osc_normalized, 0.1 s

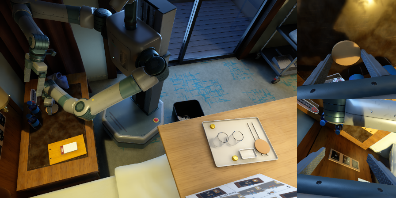R 583 -168 903, 50 7 -86, -7 100 4, 122. L 559 -255 546, 20 -15 -97, 62 79 1, 82. Base. Camera 588 657 1769, -42 -37 -83, -75 66 9

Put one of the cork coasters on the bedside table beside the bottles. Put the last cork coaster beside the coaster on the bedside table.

[-0.032, 0.071, 0.107, -0.006, -0.034, 0.100, -0.95, -0.001, 0.001, -0.044, -0.007, 0.002, 0.002, -0.20, 0.000, 0.000, 0.000]
